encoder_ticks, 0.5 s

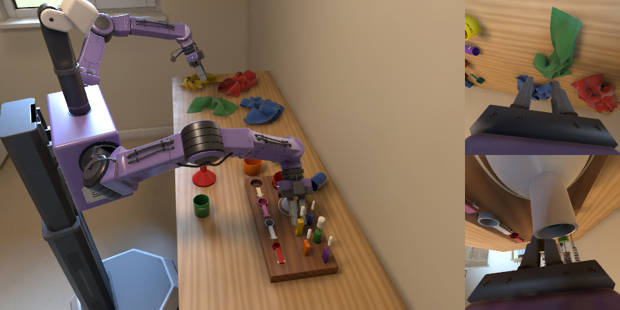R joints 126 31 21 78 68 104 -80, 540 -479 80, -21 -67 -71, 95 -30 0, 15. L joints 151 41 11 82 -5 -67 -13, 595 373 178, 30 -30 -91, 45 88 -15, 37. Torso joints 692. Base. Camera 69 -991 844, 35 71 -61, 90 -45 0
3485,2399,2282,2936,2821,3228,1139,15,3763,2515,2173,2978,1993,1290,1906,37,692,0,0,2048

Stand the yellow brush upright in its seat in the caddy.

3456,2401,2290,2931,2819,3210,1163,0,3764,2515,2173,2978,1993,1290,1906,37,692,0,0,2048
